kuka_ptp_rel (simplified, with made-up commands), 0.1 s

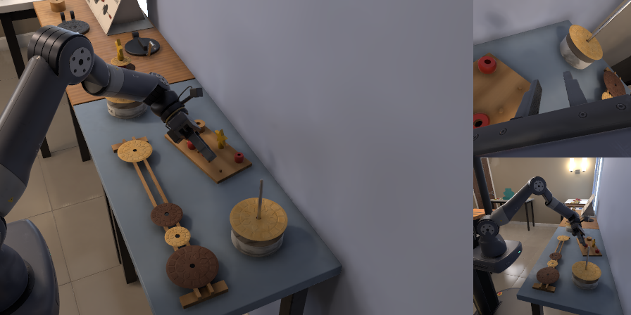R joints -35 60 65 -60 82 -104, 596 145 966, 35 -80 -49, -43 -60 67, 37. Torso joints 527. Base. Camera 239 -704 1745, 35 68 -65, 90 -43 3

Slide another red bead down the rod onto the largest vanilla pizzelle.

PTP_REL {A1 -0.44, A2 -0.30, A3 -0.80, A4 1.44, A5 -1.22, A6 2.60}
